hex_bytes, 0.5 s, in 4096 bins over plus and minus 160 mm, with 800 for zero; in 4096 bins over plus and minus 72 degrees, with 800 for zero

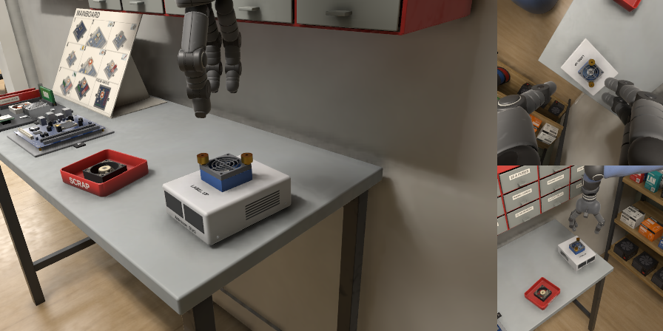R -58 157 580, 0 100 1, 19 -1 98, 85, tips 0 -54 177, 15 53 178, -15 52 178. Base. Camera 1140, -2 43 90, 100 5 0

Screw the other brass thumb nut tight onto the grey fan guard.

done
